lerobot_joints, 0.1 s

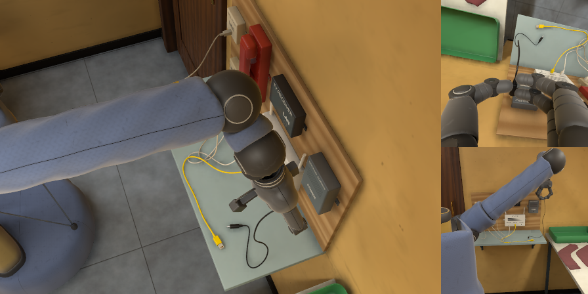R joints 32 134 -42 85 -73 36 0, 299 -1005 351, 24 -12 -96, 38 92 -2, 3, tips 0 -14 158, 15 11 159, -15 11 160. Torso joints 567. Base. Camera -101 -1177 1238, 41 34 -85, 64 -77 0
{"j1.pos": 32.2, "j2.pos": 134.2, "j3.pos": -42.0, "j4.pos": 84.9, "j5.pos": -73.4, "j6.pos": 36.2, "j7.pos": 0.0, "grip.pos": 2, "thumb_x.pos": 0.0, "thumb_y.pos": -14.4, "thumb_z.pos": 157.7, "index_x.pos": 15.2, "index_y.pos": 11.2, "index_z.pos": 159.4, "middle_x.pos": -15.2, "middle_y.pos": 11.0, "middle_z.pos": 159.6, "t1.pos": 566.9, "forward.pos": 0.0, "left.pos": 0.0, "turn_left.pos": 0.0}

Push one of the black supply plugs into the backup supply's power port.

{"j1.pos": 32.3, "j2.pos": 134.6, "j3.pos": -45.7, "j4.pos": 88.8, "j5.pos": -70.5, "j6.pos": 35.8, "j7.pos": 2.5, "grip.pos": 0, "thumb_x.pos": 0.0, "thumb_y.pos": -8.6, "thumb_z.pos": 154.7, "index_x.pos": 15.2, "index_y.pos": 7.4, "index_z.pos": 157.9, "middle_x.pos": -15.2, "middle_y.pos": 5.7, "middle_z.pos": 156.8, "t1.pos": 567.7, "forward.pos": 0.0, "left.pos": 0.0, "turn_left.pos": 0.0}
